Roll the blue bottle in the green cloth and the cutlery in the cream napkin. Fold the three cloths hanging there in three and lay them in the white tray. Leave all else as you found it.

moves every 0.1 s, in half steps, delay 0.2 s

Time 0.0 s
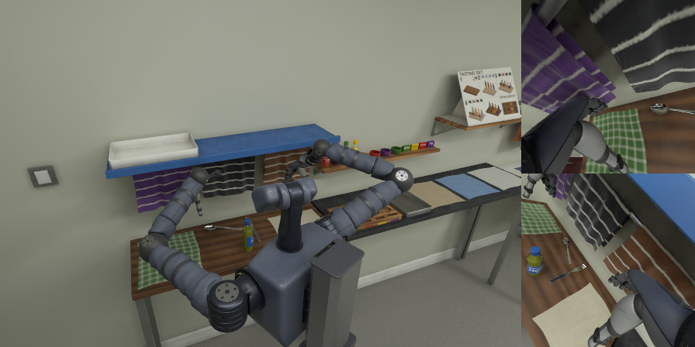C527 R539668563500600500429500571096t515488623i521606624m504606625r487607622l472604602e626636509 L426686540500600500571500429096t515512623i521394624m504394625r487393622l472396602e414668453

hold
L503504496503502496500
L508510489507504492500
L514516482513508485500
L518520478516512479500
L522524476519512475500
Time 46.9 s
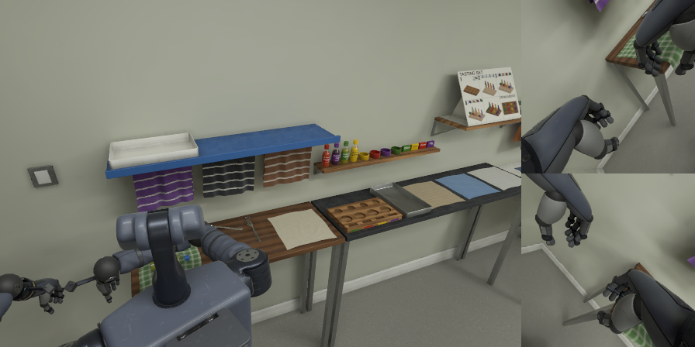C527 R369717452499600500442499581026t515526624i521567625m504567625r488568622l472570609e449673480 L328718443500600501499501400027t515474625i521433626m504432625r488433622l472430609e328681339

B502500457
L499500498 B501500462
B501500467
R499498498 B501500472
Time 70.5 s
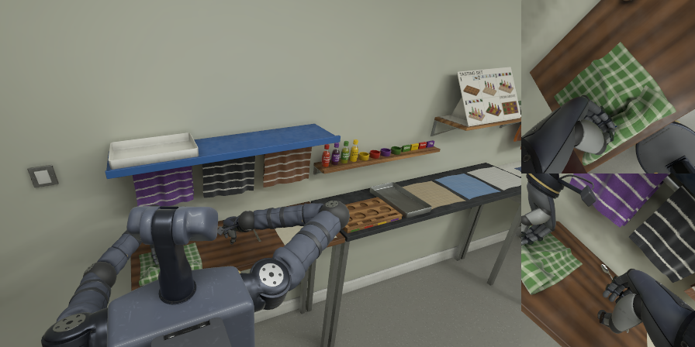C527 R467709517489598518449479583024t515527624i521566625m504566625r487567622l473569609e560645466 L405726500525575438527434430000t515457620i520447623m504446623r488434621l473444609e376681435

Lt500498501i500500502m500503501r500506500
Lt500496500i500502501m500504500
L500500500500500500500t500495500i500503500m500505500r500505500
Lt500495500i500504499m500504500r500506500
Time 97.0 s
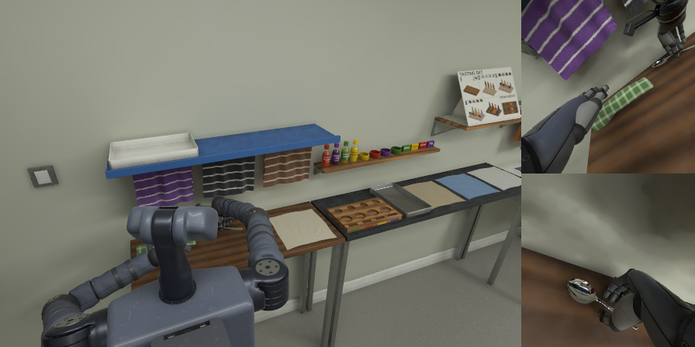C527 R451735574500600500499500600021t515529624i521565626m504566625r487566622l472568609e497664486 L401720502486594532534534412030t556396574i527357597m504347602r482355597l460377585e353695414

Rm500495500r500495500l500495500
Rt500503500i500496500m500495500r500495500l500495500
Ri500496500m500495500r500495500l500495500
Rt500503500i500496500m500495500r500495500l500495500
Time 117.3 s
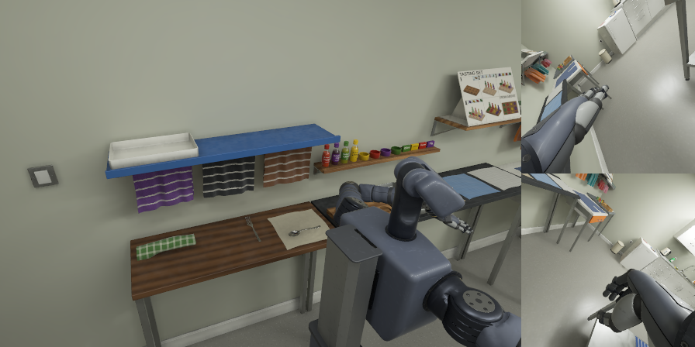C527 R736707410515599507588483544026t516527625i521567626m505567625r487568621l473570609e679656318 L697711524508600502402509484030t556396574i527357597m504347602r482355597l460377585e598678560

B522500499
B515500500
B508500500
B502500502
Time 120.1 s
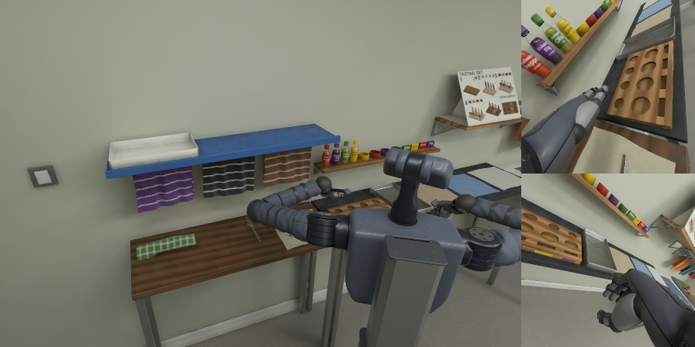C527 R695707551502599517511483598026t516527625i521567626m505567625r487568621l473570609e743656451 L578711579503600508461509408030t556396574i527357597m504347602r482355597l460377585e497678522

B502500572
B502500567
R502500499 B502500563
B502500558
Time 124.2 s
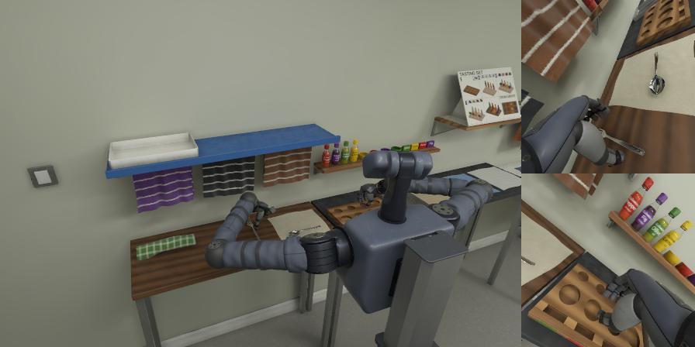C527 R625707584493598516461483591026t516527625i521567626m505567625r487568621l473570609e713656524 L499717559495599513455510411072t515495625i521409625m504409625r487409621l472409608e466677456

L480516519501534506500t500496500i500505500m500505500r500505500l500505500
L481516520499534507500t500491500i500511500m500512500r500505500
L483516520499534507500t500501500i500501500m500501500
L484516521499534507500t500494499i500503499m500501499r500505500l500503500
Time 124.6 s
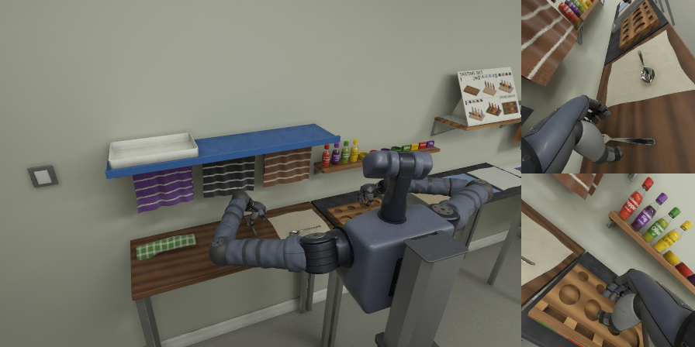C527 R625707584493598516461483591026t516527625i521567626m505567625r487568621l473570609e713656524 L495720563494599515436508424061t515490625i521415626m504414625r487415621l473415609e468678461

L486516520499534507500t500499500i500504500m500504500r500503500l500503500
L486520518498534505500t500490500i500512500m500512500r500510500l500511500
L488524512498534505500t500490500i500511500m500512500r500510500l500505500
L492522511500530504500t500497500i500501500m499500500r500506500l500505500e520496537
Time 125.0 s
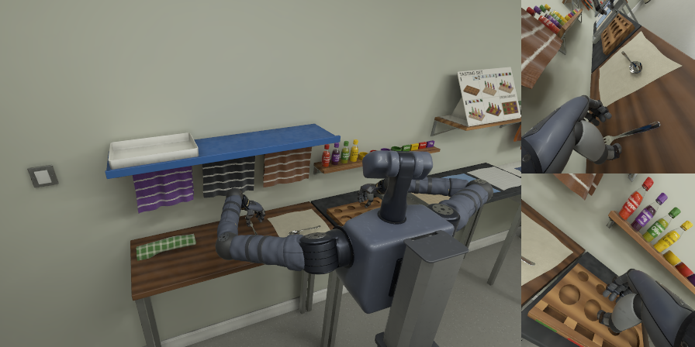C527 R625707584493598516461483591026t516527625i521567626m505567625r487568621l473570609e713656524 L491724568494599515416503445048t515485625i521423625m504421625r487421621l472420609e473680470

L495518507500522504500t500491498i500504499m500502499r500505500l500504500
L496512502499512503500t500498500i500501500m500501500
L500504500t500493498i500505499m500504499
Lt500500501i500501500m500502500
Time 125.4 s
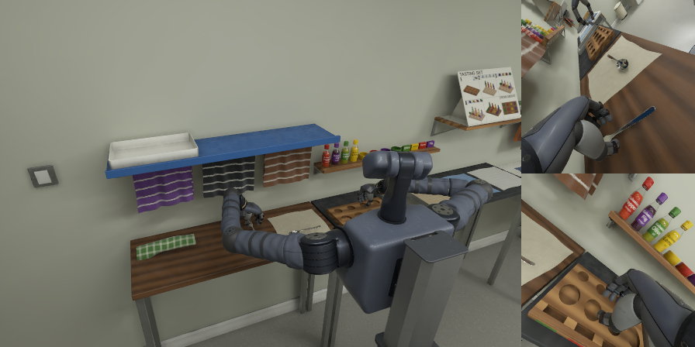C527 R625707584493598516461483591026t516527625i521567626m505567625r487568621l473570609e713657524 L490729570494599516407500463032t515476624i521430625m504428625r487431621l472428609e477680478

Lt500497500
Lt501491499i500504500m500502500
L500502500t500499500i500499501m500500501
L500506500t500495499i500502500m500502500
L499510498t499503500i500499500m500499500r500501500l500501500
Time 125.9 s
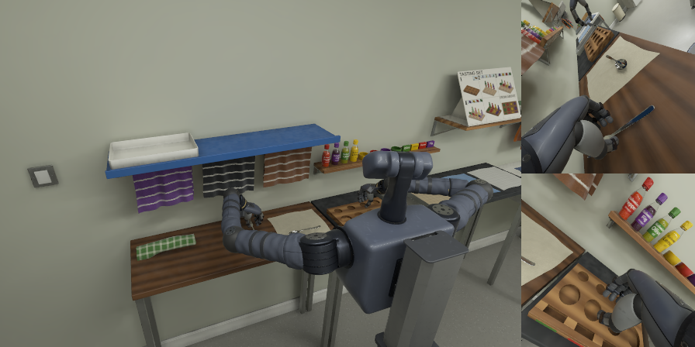C527 R625707584493598516461483591026t516527625i521567626m505567625r487568621l473570609e713657524 L490729570494599516407500463024t515471624i521433625m504431625r487432621l472430609e478680479

L499514498501500502500t499503501m500502500
L499516498t500502500i500501500m500501500r500501500l500502500
L501516497t500495499i500503500m500502500l500501500
L499514498t500499500i500499500m500501500r500501500
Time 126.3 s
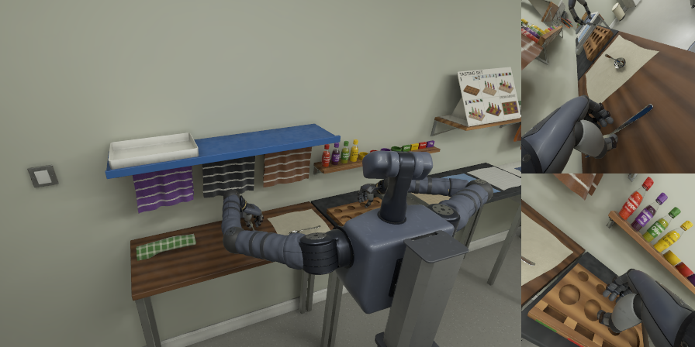C527 R625707584493598516461483591026t516527625i521567626m505567625r487568621l473570609e713657524 L489731570494598516407500463023t515470624i521434625m504431625r487433621l472431609e478681479

L499510498t500494499i500502500m500501500
Lt500504501i500499500m500501500
Lm500501500
L500500500
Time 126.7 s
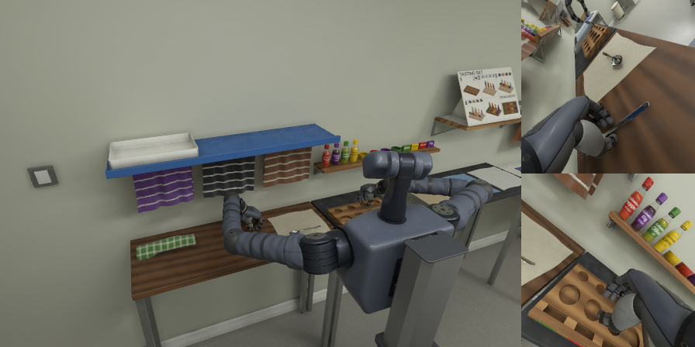C527 R625707584493598516461483591026t516527625i521567626m505567625r487568621l473570609e713657524 L489734569493598516407500463019t515468624i521434625m504433625r488434621l472432609e478682479

hold
hold
Lt500496500i500504500m500505500r500504500l500505500
hold
Lt500496500i500504500m500505500r500504500l500506500
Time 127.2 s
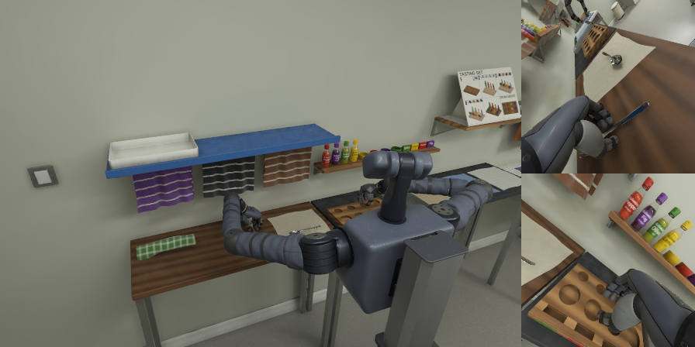C527 R625707584493598516461483591026t516527625i521567626m505567625r487568621l473570609e713657524 L489734569493598516407500463022t515471624i521434625m504434625r488434621l472432609e478682479

Lt500496500i500504500m500505500r500504500l500506500
Lt500496500i500504500m500505500r500504500l500506500
Lt500496500i500504500m500505500r500505500l501506500
Lt500496500i500504500m500505500r500505500l501506500
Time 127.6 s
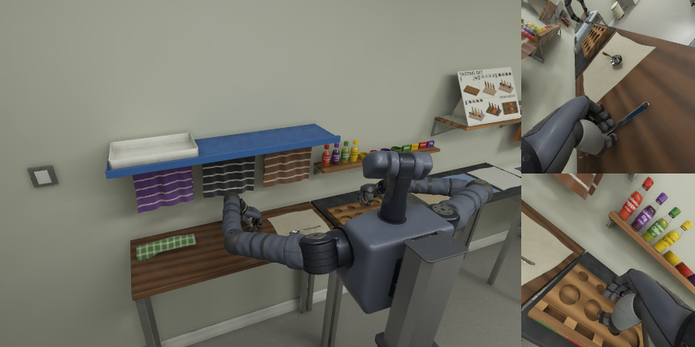C527 R625707584493598516461483591026t516527625i521567626m505567625r487568621l473570609e713657524 L489734569493598516407500463011t515466624i521440625m504441625r488440621l472440609e478682479

Lt500496500i500504500m500505500r500505500
Lt500496500i500505500m500505500r500505500
Lt500499500i500505500m500500499r500504500
Lt500498499i500501500m500501499r500505500l500503500
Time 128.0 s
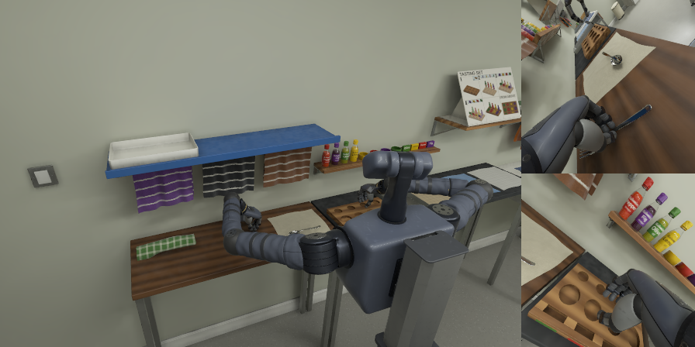C527 R625707584493598516461483591026t516527625i521567626m505567625r487568621l473570609e713657524 L489734569493598516407500463002t515462625i521445625m504446626r487446621l473446609e478682479

Lt500494498i500501499m500502499
Lt501492497i500502498
Lm500503499
Ll500501500
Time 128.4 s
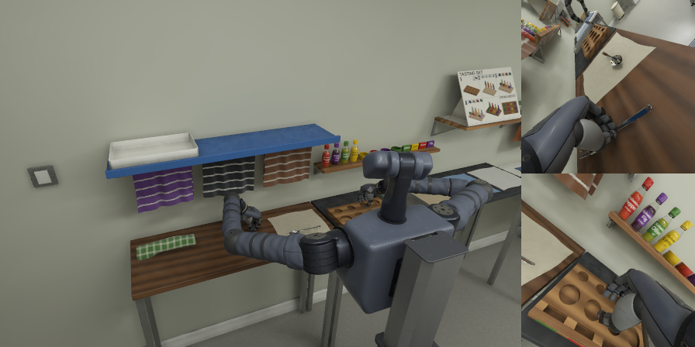C527 R625707584493598516461483591026t516527625i521567626m505567625r487568621l473570609e713657524 L490734569493598516407500463000t515460624i521446625m504447625r487451622l473449609e478682479

hold
Lt501496499i499503499
Lt501494499i499504499
Lt501493498
Lt501495498i500503499m500502499r500499500l500498500
Lt500504500i500497500m500496500r500492501l500494500
Lt500512501i500490500m500493500r500487500l499486500
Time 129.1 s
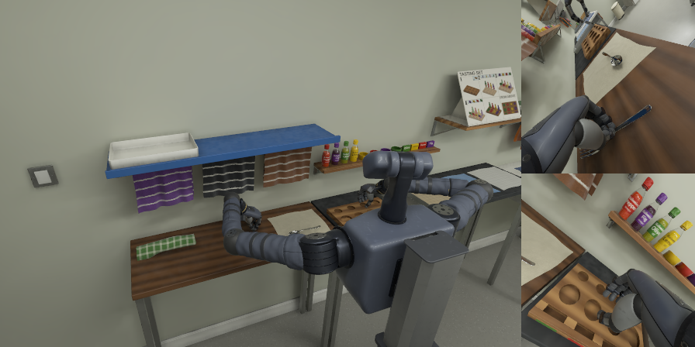C527 R625707584493598516461483591026t516527625i521567626m505567625r487568621l473570609e713657524 L490734569493598516407500463000t515456623i520446625m504448625r487451622l472450609e478682479

Lt500515502i500490501m500489500r500485500l500488500
Lt500515501i500492500m500490500
Lt500507500l501493500
Lt500502500i500498500r500498500
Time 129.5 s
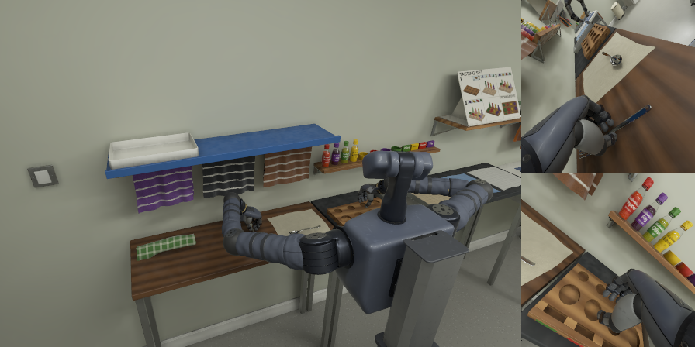C527 R625707584493598516461483591026t516527625i521567626m505567625r487568621l473570609e713657524 L489734569493598516407500463011t515466624i521439625m504441625r487440622l472439609e478682479

hold
Ll500499500
hold
hold
L500502500497504499500
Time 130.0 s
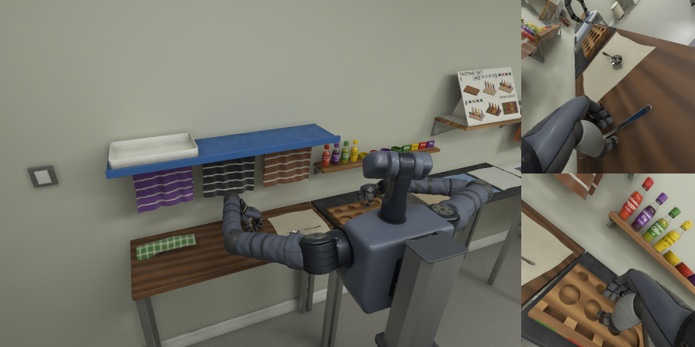C527 R625707584493598516461483591026t516527625i521567626m505567625r487568621l473570609e713657524 L489734569493598516407500463023t515472624i521434625m504435625r487434622l473432609e478682479

L499504503494506496500
L499506503492506497500
L499506503492506497500
L500504500495504498500
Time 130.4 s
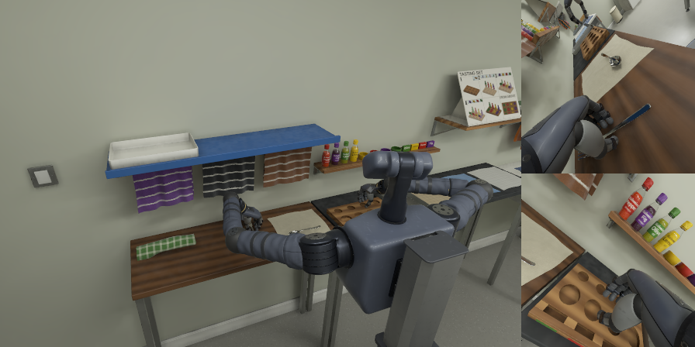C527 R625707584493598516461483591026t516527625i521567626m505567625r487568621l473570609e713657524 L489735569495599514406500465023t515472624i521434625m504435625r487434622l473432609e480682481

hold
L500500500
Li501500500
Lt500496500i501504500m500504500r500504500l500504500
Lt500495500i500505500m500505500r500505500l500505500
Li500505500m500505500r500505500l500505500
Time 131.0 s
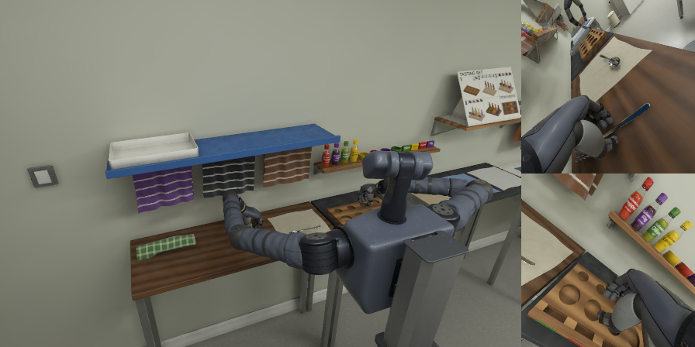C527 R625707584493598516461483591026t516527625i521567626m505567625r487568621l473570609e713657524 L489735570496599510405500468023t515472624i521435625m504435625r487434622l473432609e482681484

Lt500496500i500506500m500505500r500505500l500506500
Lt500496500i500505500m500505500r500505500l500506500
Lt500496500i500506500m500505500r500505500l500506500
Lt500496500i500506500m500505500r500505500l500506500
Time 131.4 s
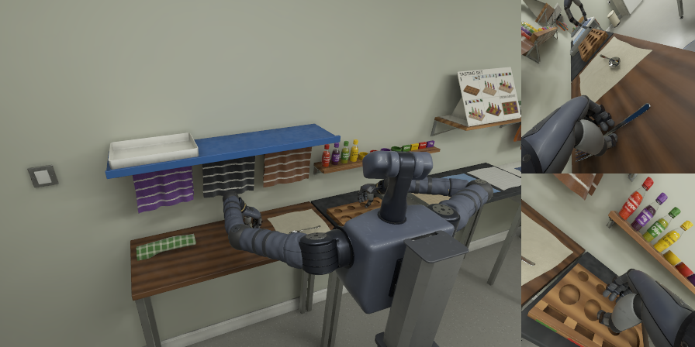C527 R625707584493598516461483591026t516527625i521567626m505567625r487568621l473570609e713657524 L489735570496599510405500468012t515467624i521440626m504440625r487440622l472438609e482681484

Li500506500m500505500r500505500l500505500
Lt500498499i500503499m500501499r500506500l500505500
Lt501493498i499504498
Lt501488496i499505497m501501499r500502499
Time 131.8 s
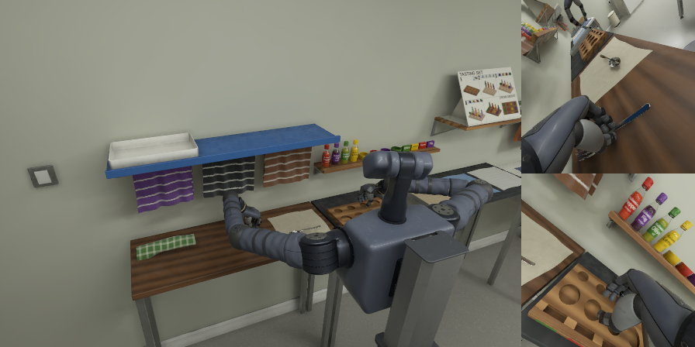C527 R625707584493598516461483591026t516527625i521567626m505567625r487568621l473570609e713657524 L490735570496599510405500468005t515465625i521445627m504446626r487446622l472446610e482681484

Lt501486495m501502499r501503499
Lt501486496i500506498m500503499l500501500
Lt501488496i500507498
hold
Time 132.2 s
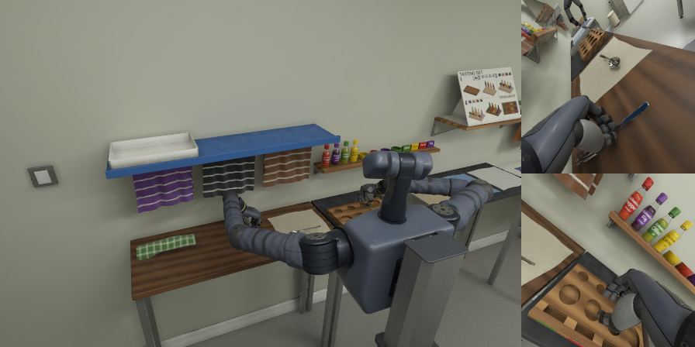C527 R625707584493598516461483591026t516527625i521567626m505567625r487568621l473570609e713657524 L489735570496599510405500468003t515464624i521445626m504446625r487448622l472449610e482681484

Li499508497r500504498
hold
L500500500
L501490497
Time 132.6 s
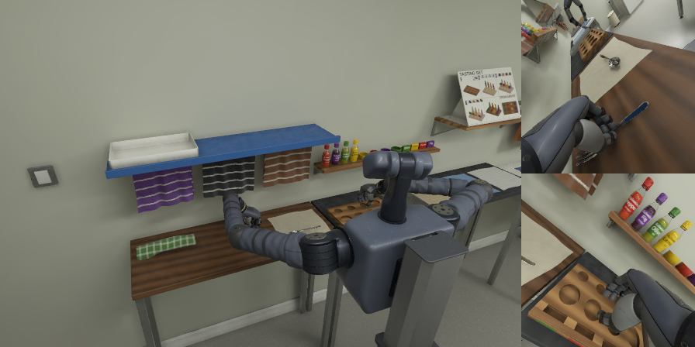C527 R625707584493598516461483591026t516527625i521567626m505567625r487568621l473570609e713657524 L489735570496599510405500468003t515463624i521445626m504446625r487448623l472450610e482681484

L503476496498500501500
L506466495498494501500
L512466492497488499500t501495499i500504499r500499500l501497500
L518474491499480498500t501495498i500505498
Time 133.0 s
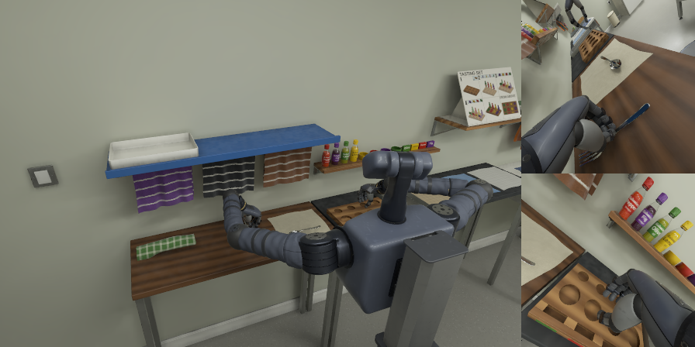C527 R625707584493598516461483591026t516527625i521567626m505567625r487568621l473570609e713657524 L490732569496599510405499468000t515458622i521448625m504448624r487452621l472450610e481680484

L518484496500478500500t501494498
hold
hold
Lt501494498
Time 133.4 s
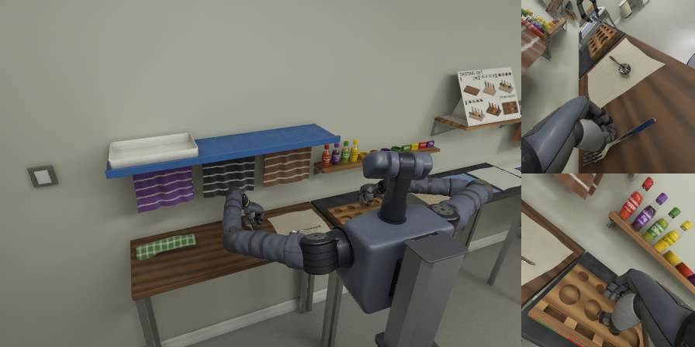C527 R625707584493598516461483591026t516527625i521567626m505567625r487568621l473570609e713657524 L493727568495600508411499455000t515457622i521448625m504448624r487450621l473447610e477680478

Lt500497499i499500500m500502499
Lt500510503i501484504m501508490r501505495l501502499
Lt500529505i500467504m502513472r503515479l506511490
Lt498542503i496454499m502509462r503514459l509518471
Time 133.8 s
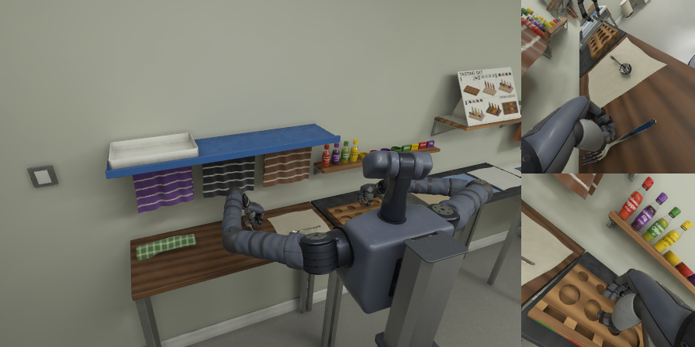C527 R625707584493598516461483591026t516527625i521567626m505567625r487568621l473570609e713657524 L493727568495600508411499455000t515457623i521447625m504449623r487451621l473447610e477680478

Lt500542498m501500464r501505456l505513457
Lt501530496i495478495r499494469l500501464
Lt501516496i497491497m500498492r499494487l499496479
Lt500507498m500498497
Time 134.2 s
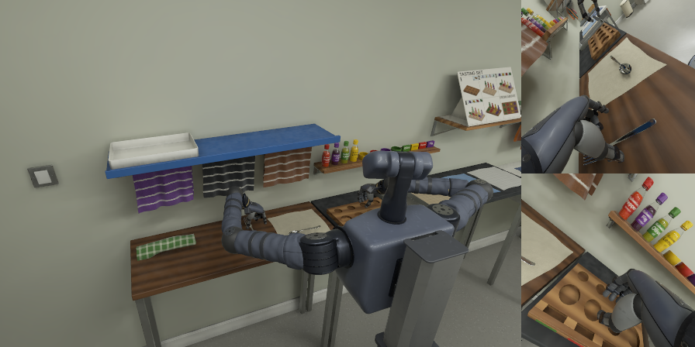C527 R625707584493598516461483591026t516527625i521567626m505567625r487568621l473570609e713657524 L493727568495600508411499455057t515501626i518401626m506459580r491464574l480465573e477680478

Lt500499500i499501500m500499498r500499498l500500497
Lt500498501
L498500501501502502500t500496501i500501500
L496502502503502501500t500493501i500504500
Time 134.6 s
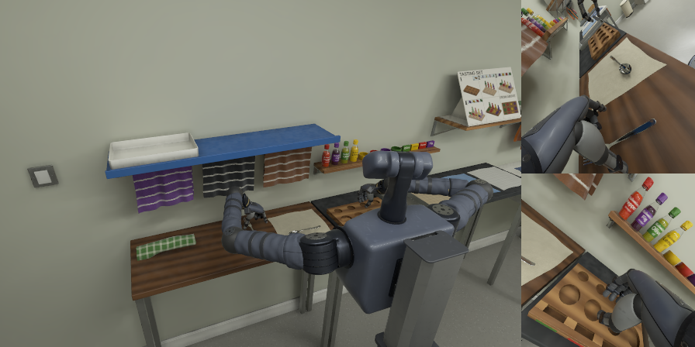C527 R625707584493598516461483591026t516527625i521567626m505567625r487568621l473570609e713657524 L493727568495600508411499455069t515511623i515398625m506456575r490460566l479461560e477680478

L496502504503504501500t500492501i500504500
L494504505503504501500t500495500i500507499
L494502505503504501500t500495500
L493504504503504501500t500492497
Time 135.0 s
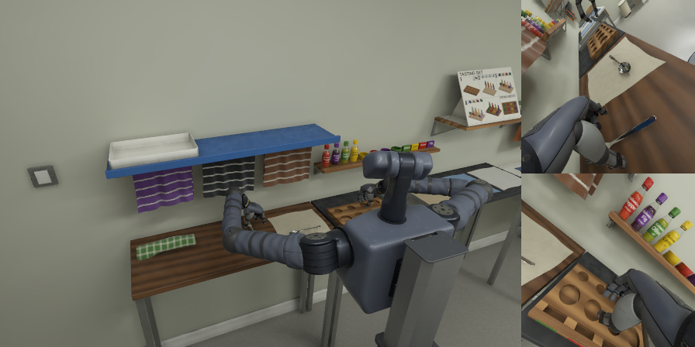C527 R625707584493598516461483591026t516527625i521567626m505567625r487568621l473570609e713657524 L492728569494599510410499457056t515503625i515407627m506457574r490460566l479461560e477680479

L496502504503504501500t500489491i500507489
L496502504503504501500t500488485i500511483
L494502505503504501500t501491491i500507493
L494504505503504501500t500501499i500498499
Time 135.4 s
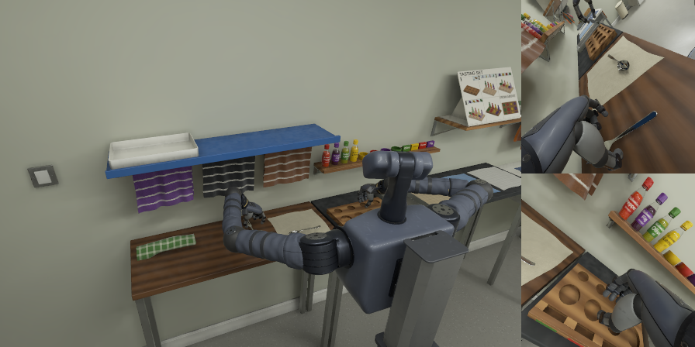C527 R625707584493598516461483591026t516527625i521567626m505567625r487568621l473570609e713657524 L491728570494599512408499460041t515492619i515416621m506457574r490460566l479461560e478680480

L496504504503504501500t501495494i501504495
L495502503503504501500t501489493i501509492
L495502503503504501500t501489493i501510494
L496502504503504501500t500492498i501508499
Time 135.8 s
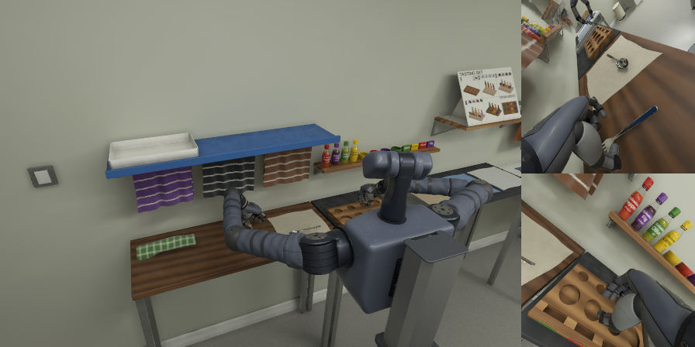C527 R625707584493598516461483591026t516527625i521567626m505567625r487568621l473570609e713657524 L490729571494599514407499463031t517485611i516422611m506457574r490460566l479461560e479680481

L497502504t501493500i501505500
L498502501i501505500
Lt500503500i500502499
Li500501500
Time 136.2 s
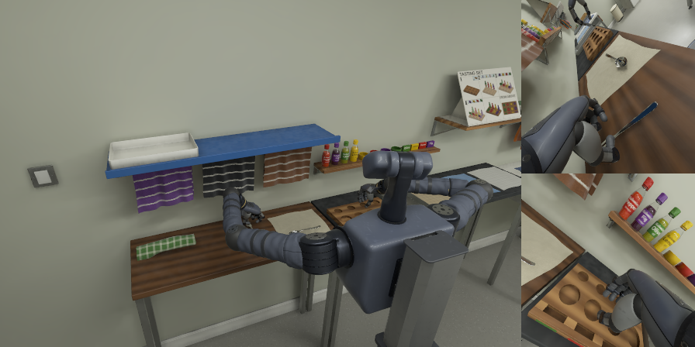C527 R625707584493598516461483591026t516527625i521567626m505567625r487568621l473570609e713657524 L489730572494599516406500465014t517473607i517432608m506457574r490460566l479461560e480680482

Lt500499500i500502500
hold
hold
Lt500499499i500503499
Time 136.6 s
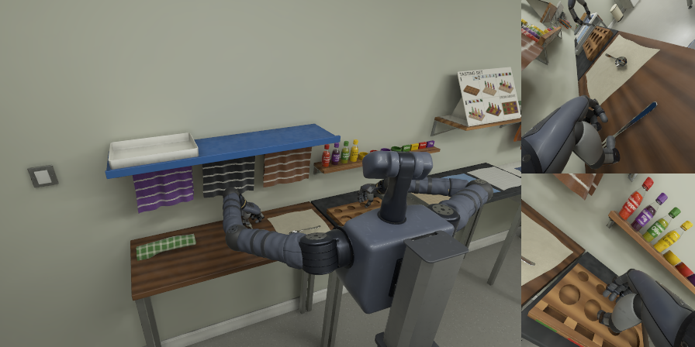C527 R625707584493598516461483591026t516527625i521567626m505567625r487568621l473570609e713657524 L489730572494599516406499465014t517474607i517434608m506457574r490460566l479461560e480680482

Lt500497498i501505498m500500498r500500498l500499498
Lt500499499i500501499m500499500r500501500l501500500
Li500499500m500500501r500500501l500500501
Lt500501501i499498501m500500501r500500501
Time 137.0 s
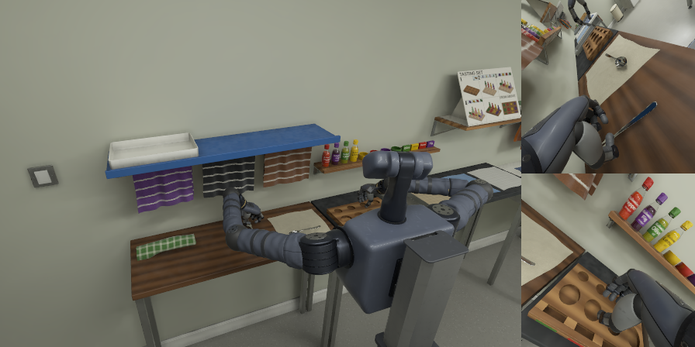C527 R625707584493598516461483591026t516527625i521567626m505567625r487568621l473570609e713657524 L489730572494599516406499465009t517470606i518438607m506457573r490460565l478461559e480680482

hold
L498502501
L497508504
L496516506
L497524508
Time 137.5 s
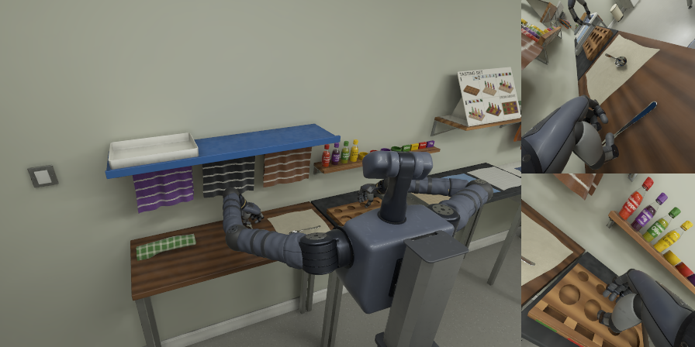C527 R625707584493598516461483591026t516527625i521567626m505567625r487568621l473570609e713657524 L488730572494599516406499465010t517471606i518436608m506457574r490460566l478461560e480680482

L496530506503500501500
L497532504
L500526500
L500518500
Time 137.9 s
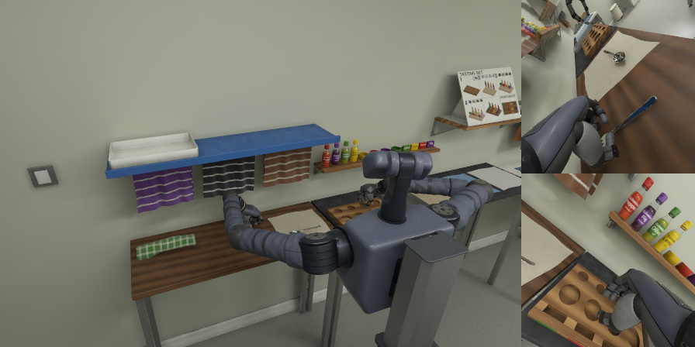C527 R625707584493598516461483591026t516527625i521567626m505567625r487568621l473570609e713657524 L488735573493598516406500465010t517471606i518436608m506457574r490460566l478461560e482682484

L500510500
L500504500
hold
hold
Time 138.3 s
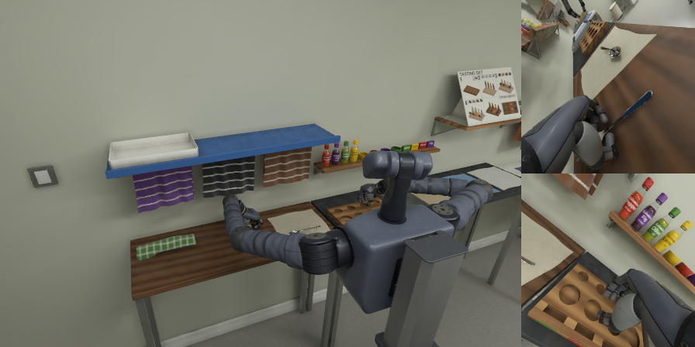C527 R625707584493598516461483591026t516527625i521567626m505567625r487568621l473570609e713657524 L488739573493598517406500465010t517471606i518436608m506457574r490460566l478461560e484684484

hold
L500500500
L500502500
hold
L500504500
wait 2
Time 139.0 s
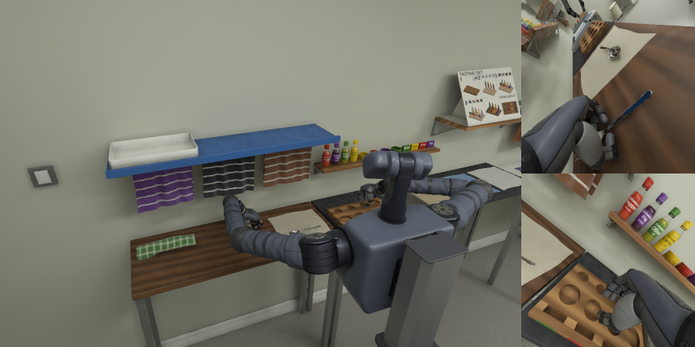C527 R625707584493598516461483591026t516527625i521567626m505567625r487568621l473570609e713657524 L488740573493598517406500465010t517471606i518436608m506457574r490460566l478461560e484684484

Li500499500
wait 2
Lt500495500i500504501
hold
Li500505501
Lt500498500i501505500
Li501505500
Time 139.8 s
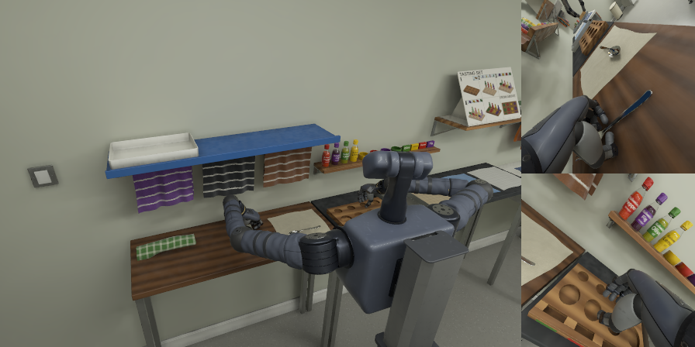C527 R625707584493598516461483591026t516527625i521567626m505567625r487568621l473570609e713657524 L488740573493598517406500465006t517468607i518438608m506457574r490460566l478461560e484684485

Lt500499500i501505500
Lt500498500i500505500
Lt500497500i500505500
Lt500499500i500501500
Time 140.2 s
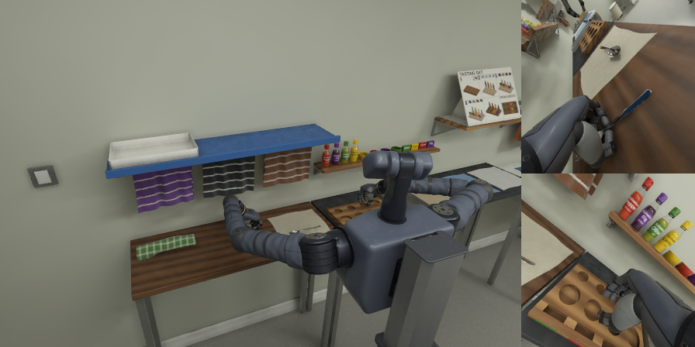C527 R625707584493598516461483591026t516527625i521567626m505567625r487568621l473570609e713657524 L488740574493598517406500465000t517465607i519443608m506457574r490460566l478461560e484684485

Lt500499499i500502499r500500499l501500499
L498504501t501497497i501503497m500500497r500500497l501500497
Li501503498
Lt501496498i501504499m500500497r500500497l501500497
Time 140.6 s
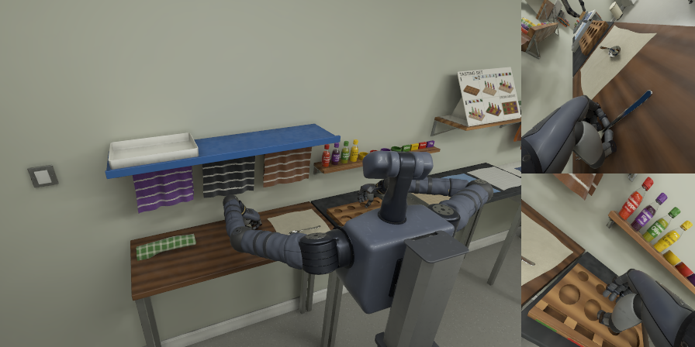C527 R625707584493598516461483591026t516527625i521567626m505567625r487568621l473570609e713657524 L488740573493598517406500465000t517465607i519445608m506457574r490460566l478461560e484684485

L500500500t500497499m500500497r500500497l501500497
Lm500500497
Lm500500497r500500497l500500498
Lt500498500i500503499m500500497l500499498
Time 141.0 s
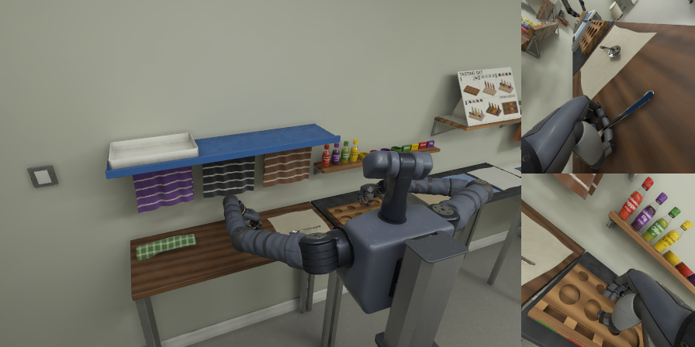C527 R625707584493598516461483591026t516527625i521567626m505567625r487568621l473570609e713657524 L488740574493598517406500465000t518464605i519447607m506457570r490460562l479461556e484684485

Lt500498500m500500497r500499498
Lr500499498
L500496500t500497499i500502499m500499498l500499499
L500488500r500499499
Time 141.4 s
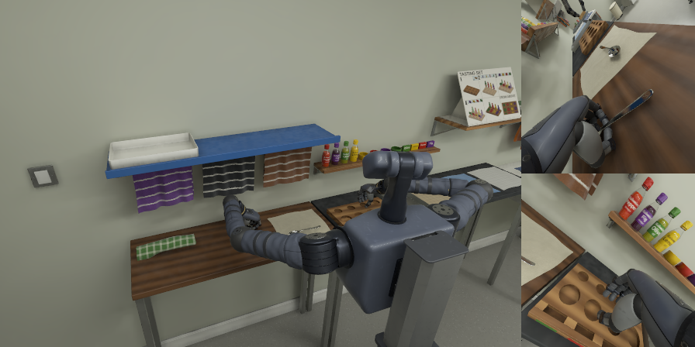C527 R625707584493598516461483591026t516527625i521567626m505567625r487568621l473570609e713657524 L488740574493598517406500465000t518462605i519450607m506457566r490460559l479460553e484684485

L500482500
L500480500t500499500i500501500m500500501
L500480500m500500502r500500501l500500501
L500480500m500500503r500500502
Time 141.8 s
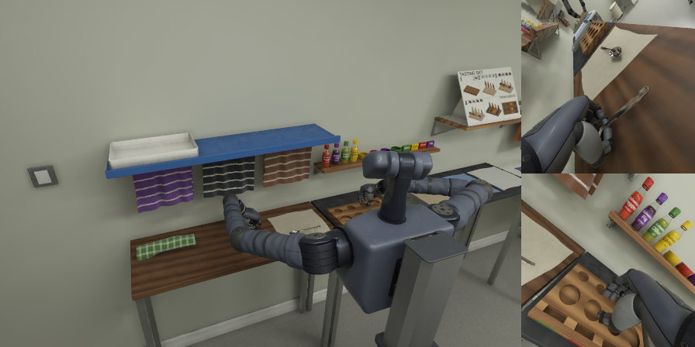C527 R625707584493598516461483591026t516527625i521567626m505567625r487568621l473570609e713657524 L488738574493598517406500465000t518461605i519449607m506456564r490459558l479459553e483683484

L500486500i500502499l500501502
hold
L500498500
hold
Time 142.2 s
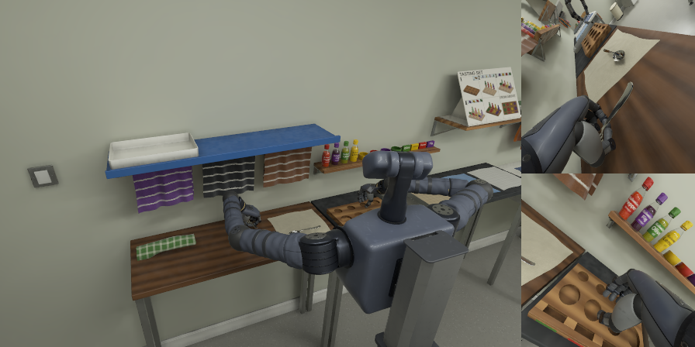C527 R625707584493598516461483591026t516527625i521567626m505567625r487568621l473570609e713657524 L488734574493598517406500465000t517461606i519449608m506456567r490459560l478459554e482682484

Lt500498499
L500502500
L500504500
L501508497
